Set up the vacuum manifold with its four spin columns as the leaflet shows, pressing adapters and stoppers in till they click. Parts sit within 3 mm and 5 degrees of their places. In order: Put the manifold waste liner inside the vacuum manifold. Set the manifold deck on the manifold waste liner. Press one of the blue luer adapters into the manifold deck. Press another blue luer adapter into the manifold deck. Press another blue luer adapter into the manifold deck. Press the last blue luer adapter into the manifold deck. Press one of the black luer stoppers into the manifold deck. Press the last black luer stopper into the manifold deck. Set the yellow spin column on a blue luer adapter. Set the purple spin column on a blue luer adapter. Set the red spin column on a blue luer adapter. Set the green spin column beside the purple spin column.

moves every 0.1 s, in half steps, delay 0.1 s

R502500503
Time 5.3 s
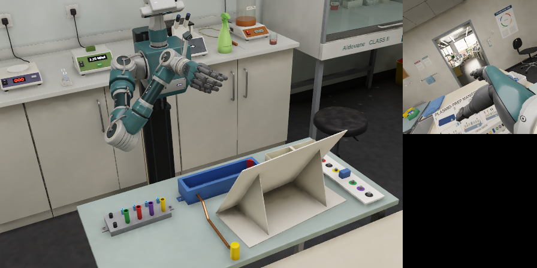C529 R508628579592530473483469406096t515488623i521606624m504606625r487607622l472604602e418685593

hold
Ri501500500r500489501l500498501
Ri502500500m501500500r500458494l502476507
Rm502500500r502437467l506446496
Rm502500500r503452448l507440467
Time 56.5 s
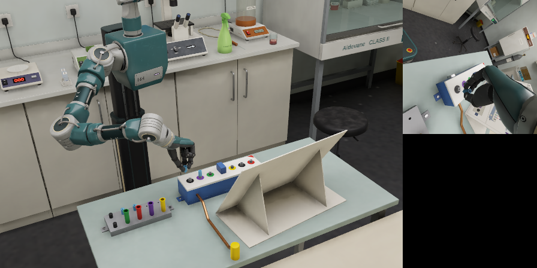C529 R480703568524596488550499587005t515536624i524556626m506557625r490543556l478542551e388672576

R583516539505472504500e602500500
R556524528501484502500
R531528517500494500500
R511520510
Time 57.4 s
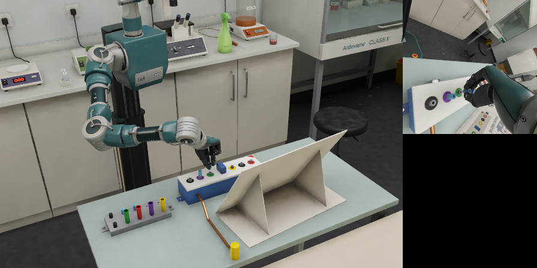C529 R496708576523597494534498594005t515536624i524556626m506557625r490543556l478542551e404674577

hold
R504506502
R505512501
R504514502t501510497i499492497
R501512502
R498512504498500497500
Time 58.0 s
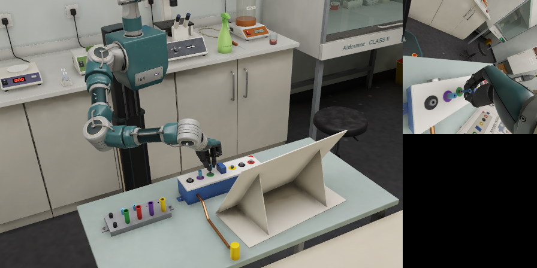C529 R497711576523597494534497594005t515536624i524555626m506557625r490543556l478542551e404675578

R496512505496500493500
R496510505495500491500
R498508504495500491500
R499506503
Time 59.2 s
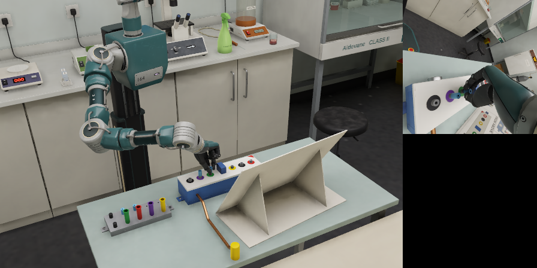C529 R497713576530595491534498594004t514536624i525554625m506556625r490543556l478542551e401677579

hold
R500514500
R501508502
R501500502
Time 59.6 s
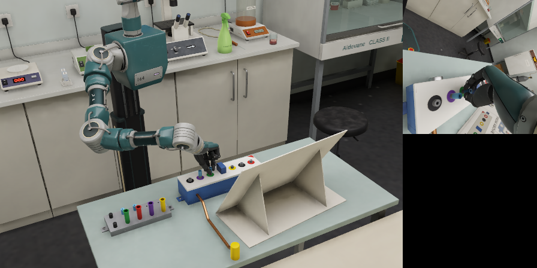C529 R497714576530595491534498594004t514536624i524554625m506556625r490543556l478542551e401678579

hold
hold
hold
R499500503t501505499i499497499m500497499
Rt500501500i500500501m500499500
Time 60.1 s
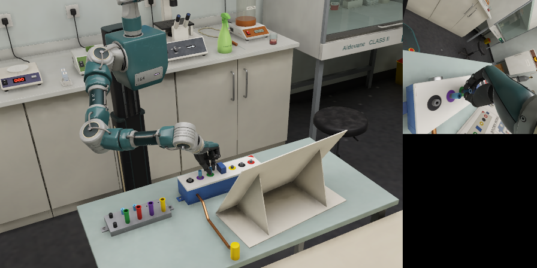C529 R497713576529595491534498594004t515536624i524555625m506556625r490543556l478542551e401677579

R501498502t500499500i500501500m500501500
R501494502t500499500i500502500m500502500
R498478501t500498499i500502499m500502499
R493460500498504501500t500497499i500503499m500502499
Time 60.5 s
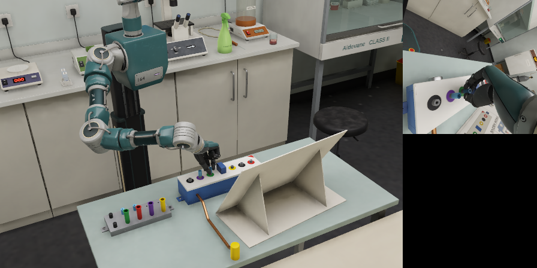C529 R496713576529595491534498594009t514534625i525557626m506559625r490543556l478542551e401677578

R465456488497518499500t501492500i500511500m500508500r500498504l500498503
R435464476496532498500t501491500i499512500m500510500r500499503l500499503e413486493
R413480465496540498500i499508500r500498507l501498506e386486499
R407494464496542498500t500497500m500503500r500500504l501500503
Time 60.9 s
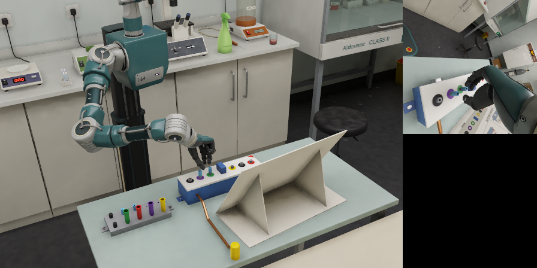C529 R487705572528595485548500588026t515526624i524568625m507567625r490542559l478541554e385673577

R408504461496542498500r500500504l500500503
R409508463496540498500r500500502l500500502
R408514461496538498500r500500502
R408518461496536498500
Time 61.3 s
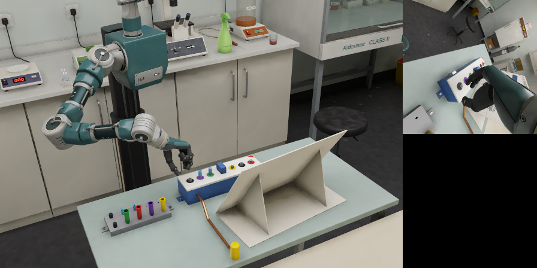C529 R470705564525594476569500572030t515524624i524569625m507569625r490541564l478540557e367671580

R408520461496536498500r500499501l501500501
R411524462496536498500r500499501
R411530462496534498500r500499501
R414534464496530498500l500499501
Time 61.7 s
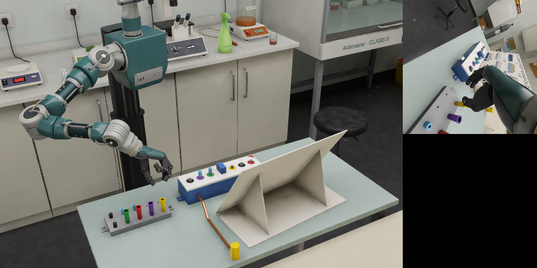C529 R450709554519593468586500551030t515524624i524569625m507569625r490541565l479540559e347664587

R425538467497524499500
R440538473497516499500
R459538482500508500500
R476532491
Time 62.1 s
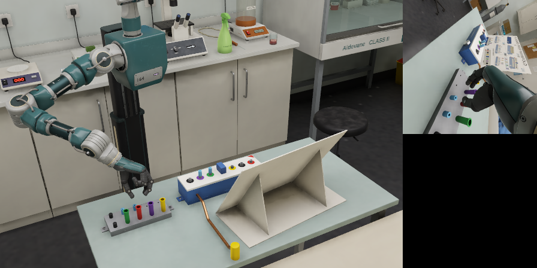C529 R433718545514592463594499535030t515524624i524569625m507569625r490540566l479539560e336655593

R492518498
R499506503498500501500
hold
R500498504
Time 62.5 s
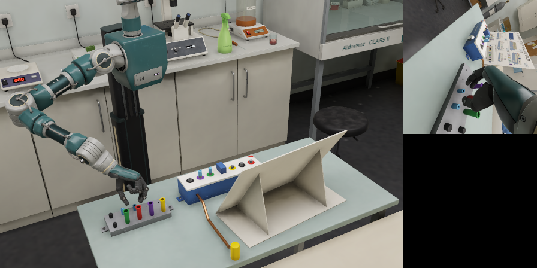C529 R431722544514592463594500534030t515524624i524569625m507569625r490540566l479539560e336656593

hold
hold
hold
R499510503t500504500i500496500m500496500
R499522503499500498500
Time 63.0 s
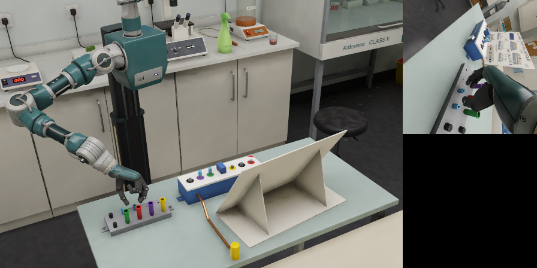C529 R431722545514592463594500534029t515525624i524569625m507569625r490540566l479539560e336656593

R500526504t500504500i500496500m500496500
R501520502t500503500i500496500m500496500
R501512502t500503500i500496500m500496500
Rt500503500i500496500m500496500
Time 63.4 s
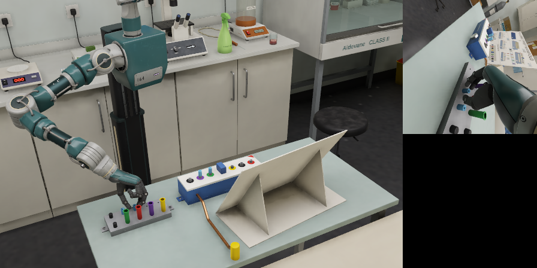C529 R431727544514592463594499534019t515529624i524563625m507563625r490540566l479539560e336658594

Rt500503500i500496500m500496500
Rt500504500i500496500m500496500
Ri500496500m500495500
Rt500504500i500496500m500495500
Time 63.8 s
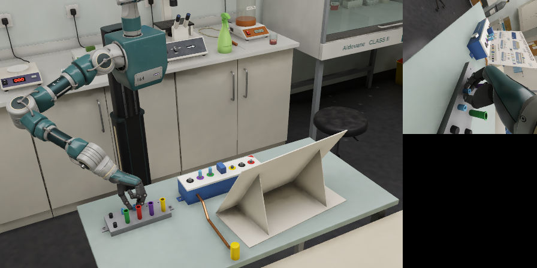C529 R431727544514592463594499534010t515534624i524558625m507558625r490540566l479539560e336658594

Rt500499500i500495500m499500500
Rt500503499i500499499m500499499
R499496503t501507498i499498499m500497498r500500498l500501498
R499484503t501509497r500500497l501500497
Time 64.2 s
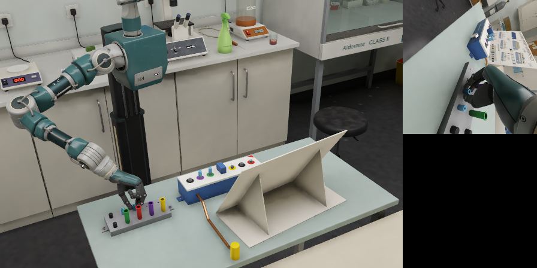C529 R431727545514592463594499534008t515534624i524556625m506557625r490540566l479539560e336658594

R503468505t501507498i499497499r500500497l501500497
R518450510501500502500i499496498m499496498r500500497l501501497
R534440519503498501500i499495498r500500497l501500498
R561440529505498501500t500507499r500500497l500500498e524512481
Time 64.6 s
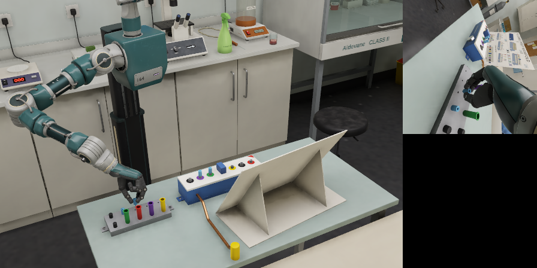C529 R433720546514592463594500534006t516536624i524557625m506556625r490540562l479540556e336656593

R581446539505496501500t500507498i499496499r500500497l500500498e539524472
R592454543505496501500t500508498m500497499l500500498e555540468
R596462546506496503500m500496499r500501498l500501498
R597470547506498503500i499495499
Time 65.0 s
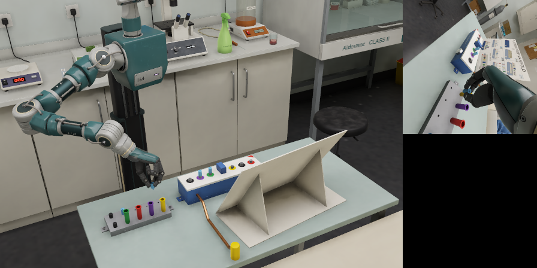C529 R450709554514593467593499537005t515536624i523557625m506556625r490540559l479540553e344661588

R598474549505498501500t501508497i499495498r500501498l500501499
R598478549504496500500t501509497r499501499l500501499
R600482548505496501500
R602486547505496501500m500495498r500501499l500501499
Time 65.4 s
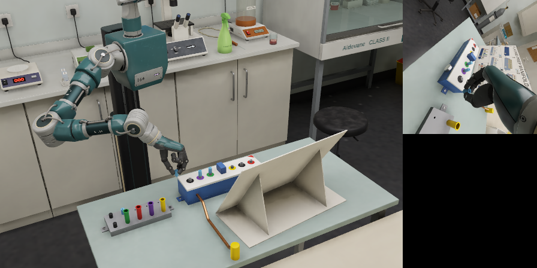C529 R470704564513595472592499539005t515536624i523556625m506556625r490541557l478541552e361671582

R602488547505496501500
R600490548505498501500r500502499
R601494550504498500500t501510497i499495498
R601500550504498500500
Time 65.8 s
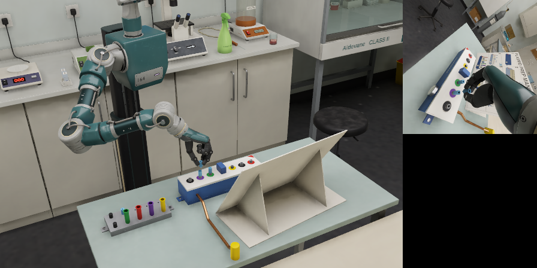C529 R494702575512597477591498541005t515536624i523556625m506555625r490543556l478542551e388677578

R599504546504498500500
R591510544503498501500
R578516538503498501500
R554522529
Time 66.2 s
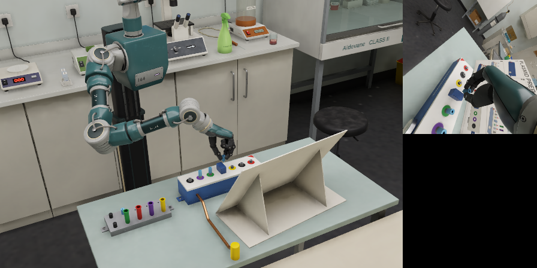C529 R513704584511597480591498542005t515536624i523556625m506555625r490543556l478542551e407679581

R532524519
R513516511
hold
hold
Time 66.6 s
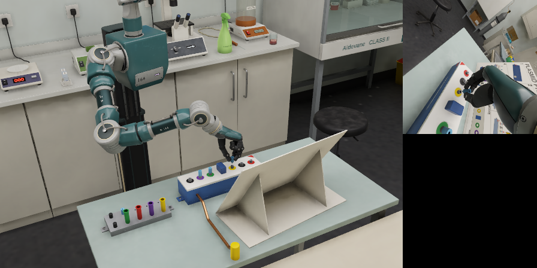C529 R517708586512597480591498542005t515536624i523556625m506555625r490543556l478542551e411680582

R499500503
hold
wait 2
R501506502
R502512503
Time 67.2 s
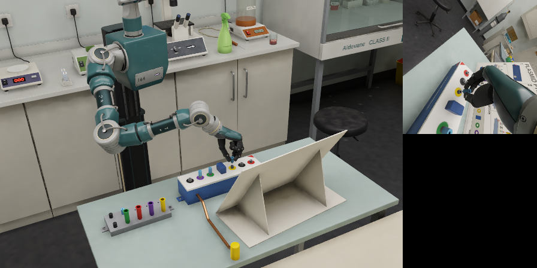C529 R517708586512597480591497542005t515536624i523556625m506555625r490543556l478542551e411681582

R500516504498500501500
R500512504
R500512504495500499500
R500512507493500500500
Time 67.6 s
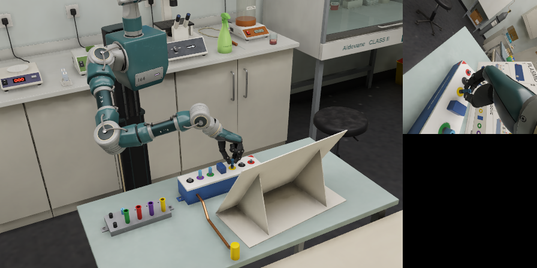C529 R517711586512597480591498542005t515536624i523556625m506555625r490543556l478542551e411682583

R500510507491500501500
R500508507491500501500
hold
R499506503
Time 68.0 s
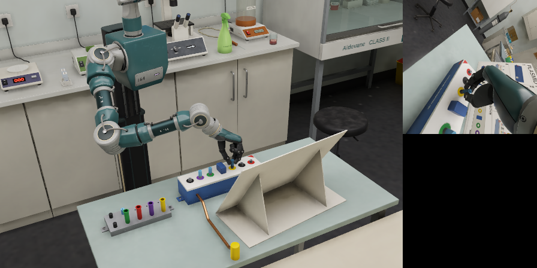C529 R517712587512596474591500542005t514536624i523556625m506555625r490543556l478542551e410682583

R499506503498500501500
hold
hold
R499510503
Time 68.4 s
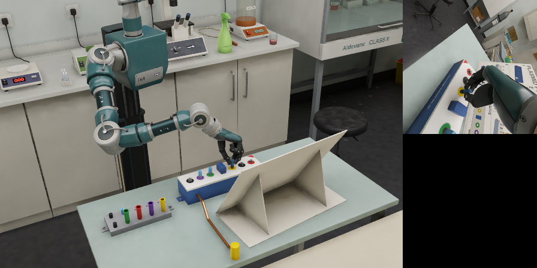C529 R517712587513595472591500542005t514536624i523556625m506555625r490543556l478542551e410682583

R498514501
R498516501
R498518501
R498522501e496500500
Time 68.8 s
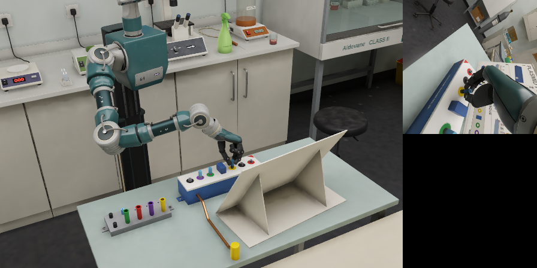C529 R517712586513595472591500542004t514536624i523555625m506555625r490543556l478542551e410682583

R498520501
hold
hold
R498508501
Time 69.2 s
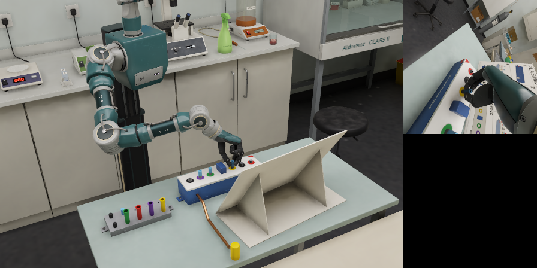C529 R517714587513595472590500543004t514536624i523555624m506555625r490543556l478542551e410682583

R499500503
hold
hold
R499502503
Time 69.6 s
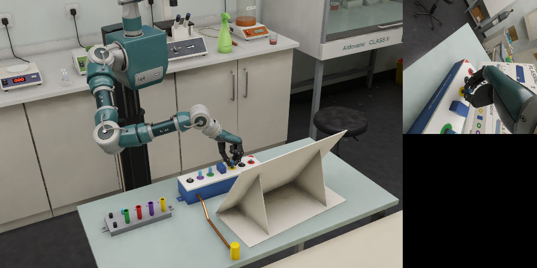C529 R517713587512595473591500542005t514536624i523556625m506555625r490543556l478542551e410682583

hold
Rt502508498i500497499m500496498
R499500503t501503500i500499500m500499500
Rt500499500i500501500m500501500
R499498503t500499500i500501500m500501500
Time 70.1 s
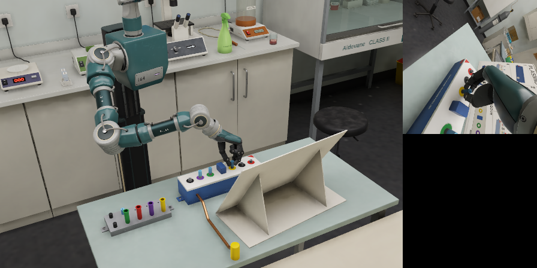C529 R517713587512595473591501542006t515535624i524556625m506556625r490543556l478542551e410682583

R499494503t500498500i500502500m500502500
R494476506t500498500i500503500m500503500
R483460507t500495500i500506500m500508500r500499501l500499501
R450456501t500491500i500510500m500513499r500499502
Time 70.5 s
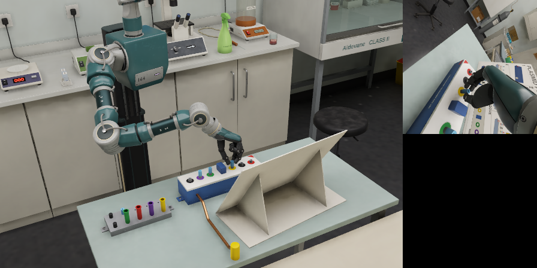C529 R516710587512595473591501543012t514532624i524559625m506559625r490543556l478542551e410681583

R415466494497500499500t501493500m500510500r500498506l501498505
R394480481496500498500m500504500r500499504l501499503
R389492472i500502500r500499506l501499506
R390500467497500499500r500499505
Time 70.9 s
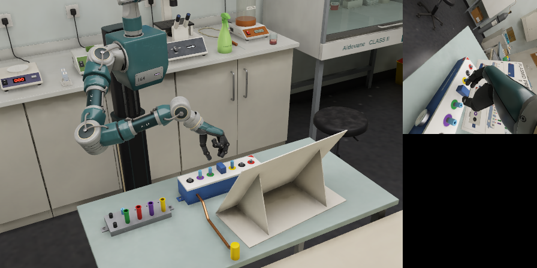C529 R496704583514595471591500542029t515525624i524568625m506570625r490541562l479540556e389678579

R393504463497500499500r500499503l500499504
R393508460497500499500r500500502
R394508458497500499500
R396510457497500499500
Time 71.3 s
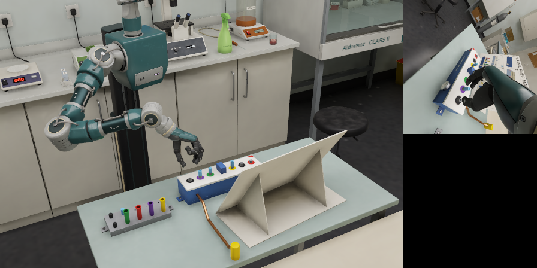C529 R476705575515594469591500542029t515525624i524569625m506569625r490540566l479539560e371674580

R397512454497500499500
R398516453497500499500
R398518453497500499500
R400520452497500499500
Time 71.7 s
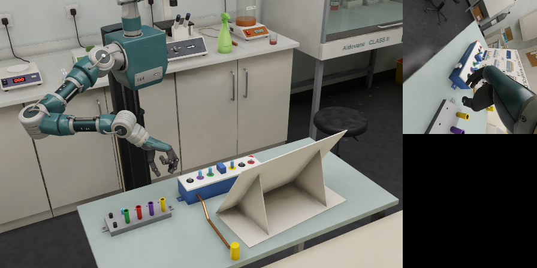C529 R454708564516593467591500542029t515525624i524569625m506569625r490540566l478539560e349664586

R402520448497500499500
R403526445497500499500
R407528443497500499500
R418532444497500499500
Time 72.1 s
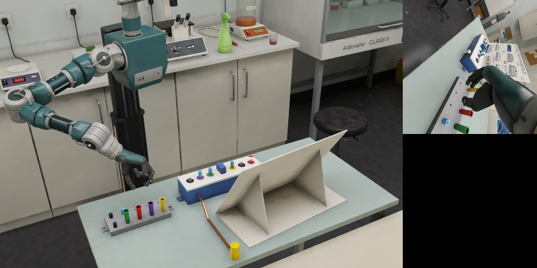C529 R431714551517592465591500542029t515525624i524569625m506569625r490540566l478539560e334649594

R435534448
R460534459
R480528470
R495518487
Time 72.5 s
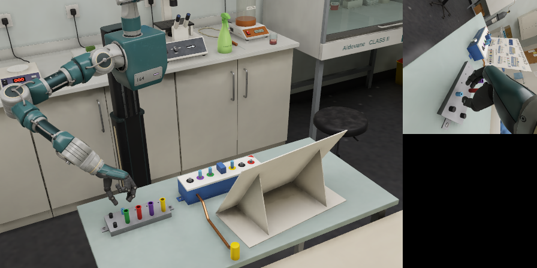C529 R421721541517592464591499542029t515525624i524569625m506569625r490540566l478539560e333650595

hold
hold
hold
R501498502
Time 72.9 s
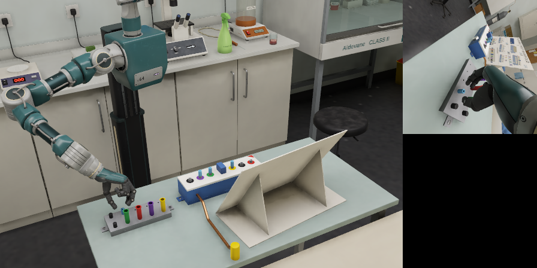C529 R421722540517592464591500542029t515525624i524569625m506569625r490540566l478539560e333651594

hold
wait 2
R501512502499500498500t500505500i500497500m500496500
R502524499
R502528499t500505500i500497500m500495500
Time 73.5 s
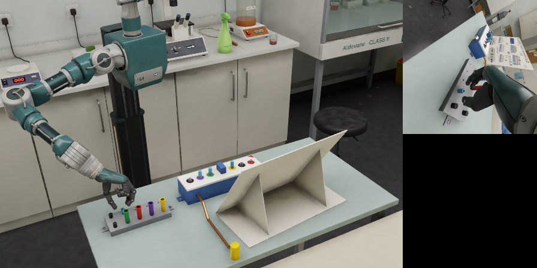C529 R421722540517592464591500542027t515526624i524568625m506568625r490540566l478539560e333651594

R503522501t500504500i500497500m500496500
R500512504t500504500i500497500m500496500
R500504504t500504500i500497500m500495500
Rt500504500i500497500m500495500
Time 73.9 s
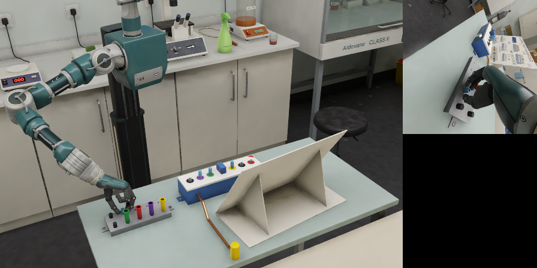C529 R422727540518592464591499542015t515532624i524563625m506562625r490540566l478539560e334654594

Rt500504500i500497500m500495500
Rt500504500i500497500m500495500
Rt499502500i500497501m500495500
Rt499499500i500496501m500501500
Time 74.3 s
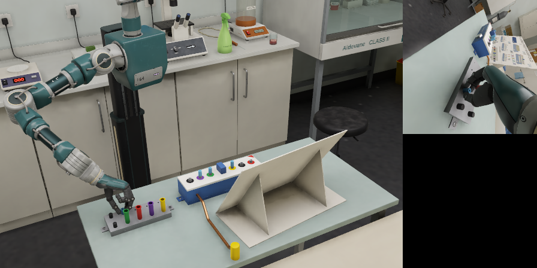C529 R421727540518592464591499542008t516536625i524560625m506557626r490540566l478539560e334654594

Ri500495500
R499496503t500505499i500499499m500497499
R499484503t501511497i499498498m500494498r500500498l500501498
R502470508t501510497i499499499r500500497l501500497
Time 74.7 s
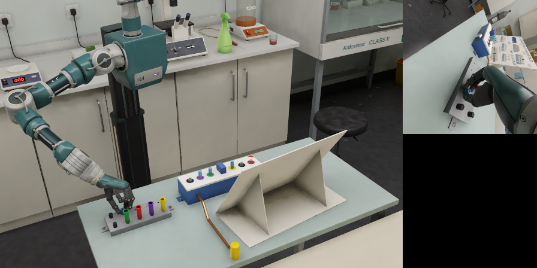C529 R422727540518592464591499542008t515535625i524557626m506557626r490540566l478539560e334654594

R518458527t501509497i499496499r500500497l501501497
R537454548503500501500r500500497l501501497
R563456560505500501500i499494498m500495498r500500497
R583460563505500501500i499495498r500500497l500500498e520518483
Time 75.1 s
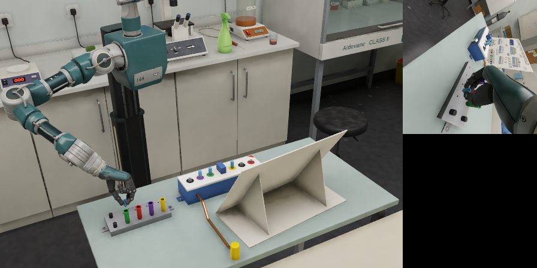C529 R426719546517592465591499542005t515537624i524559626m506555626r490540562l479540556e334651594

R595468563505500501500
R597470559505500501500r500501497l500500498
R599474558505500501500
R601476557504500502500
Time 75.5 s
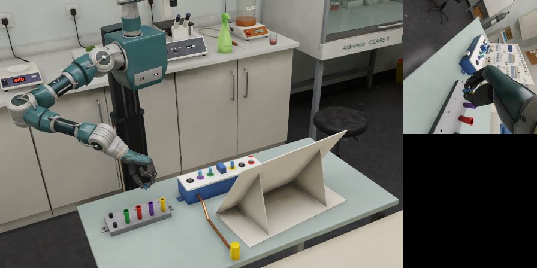C529 R443713557516593468591499542005t515537624i524558625m506555625r490541559l479540554e340657590

R602478556504500502500r499501499l500501499
R603480553505500501500
R603482553
R602484552503500501500
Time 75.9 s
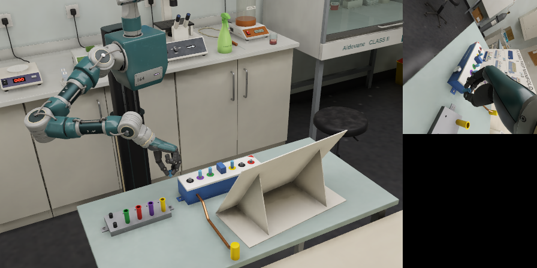C529 R464708569515595472591498542005t516537624i524558625m506555625r490542557l478541552e356669583

R604484551503500501500
R605486550505498501500
R605488550505498501500e611516488
R606490547e612510493
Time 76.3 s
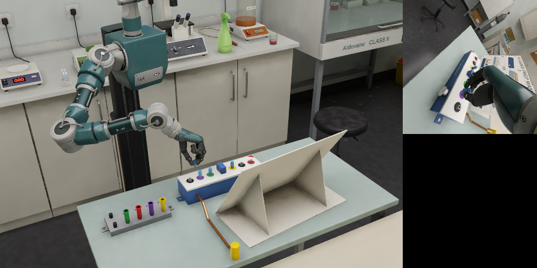C529 R486705579514596475590498543005t516537624i524558625m506555625r490542557l478541552e379676579

R608490546503500501500r500501499l500501499
R608494546504500500500t501510497i499495498
R608496541504500500500t501511496i499494498m499495497
R607502540503500501500t501512496m499494497
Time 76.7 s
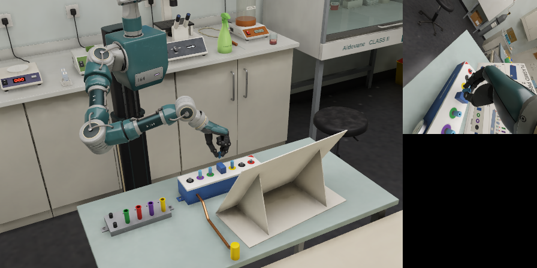C529 R508704589513597478590498543005t516537624i524558625m506555625r490543556l478542551e403678579

R602506531
R590512524502500499500t501511497m500495498
R565518508
R541522499i498492497m500498499
